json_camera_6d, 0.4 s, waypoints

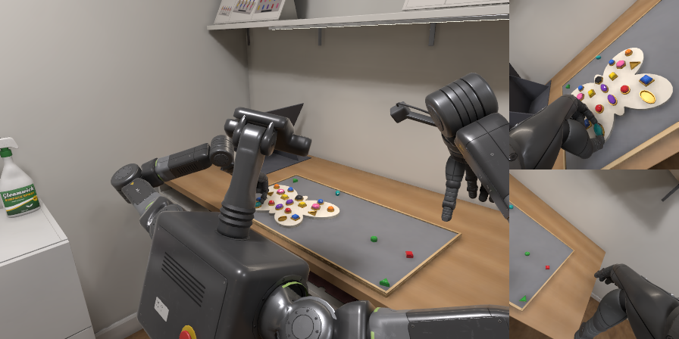R 369 60 664, 6 93 36, 77 -27 58, 96, tips 15 -12 123, 21 106 124, 4 106 125, -13 107 122, -28 104 102. L 8 104 1193, 6 93 36, -79 26 -56, 13, tips 15 -27 124, 15 -65 125, 7 -44 64, -10 -41 58, -22 -41 52. Base. Camera 561, -6 -93 -36
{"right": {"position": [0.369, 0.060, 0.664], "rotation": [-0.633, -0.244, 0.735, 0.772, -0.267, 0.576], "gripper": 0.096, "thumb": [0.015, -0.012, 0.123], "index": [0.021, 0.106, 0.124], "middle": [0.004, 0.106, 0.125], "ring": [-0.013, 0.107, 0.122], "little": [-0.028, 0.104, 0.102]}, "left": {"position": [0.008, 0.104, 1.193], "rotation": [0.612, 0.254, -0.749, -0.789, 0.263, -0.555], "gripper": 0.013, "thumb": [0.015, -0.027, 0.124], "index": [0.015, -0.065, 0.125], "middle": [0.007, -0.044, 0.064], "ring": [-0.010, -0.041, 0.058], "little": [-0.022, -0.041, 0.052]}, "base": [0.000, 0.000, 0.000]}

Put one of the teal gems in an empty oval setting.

{"right": {"position": [0.369, 0.060, 0.664], "rotation": [-0.633, -0.245, 0.735, 0.772, -0.267, 0.576], "gripper": 0.096, "thumb": [0.015, -0.012, 0.123], "index": [0.021, 0.106, 0.124], "middle": [0.004, 0.106, 0.125], "ring": [-0.013, 0.107, 0.122], "little": [-0.028, 0.104, 0.102]}, "left": {"position": [0.008, 0.097, 1.189], "rotation": [0.612, 0.254, -0.749, -0.789, 0.261, -0.556], "gripper": 0.017, "thumb": [0.015, -0.024, 0.124], "index": [0.015, -0.068, 0.125], "middle": [0.007, -0.044, 0.064], "ring": [-0.010, -0.042, 0.058], "little": [-0.021, -0.041, 0.052]}, "base": [0.000, 0.000, 0.000]}
